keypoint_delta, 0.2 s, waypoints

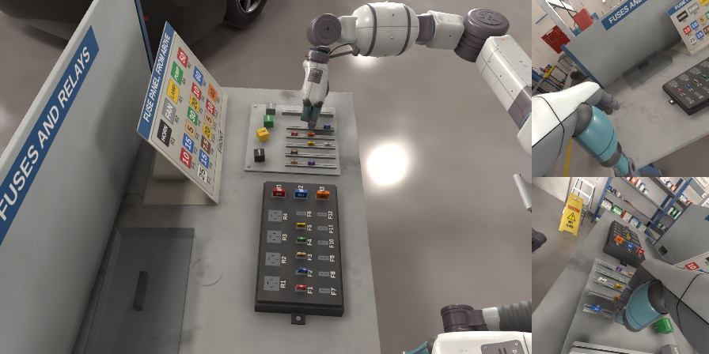R 145 873 919, -3 100 -9, -29 -10 -95, 0, tips 22 48 153, 25 68 155, 9 56 78. L 244 617 155, 0 100 0, 100 0 -4, 119, tips 22 14 152, 30 -130 154, 6 -130 154. Camera 905, 1 77 63, 100 -1 0

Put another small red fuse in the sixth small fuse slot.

R500498502501501500501501500t502508498i502491497m500500500 L500500500
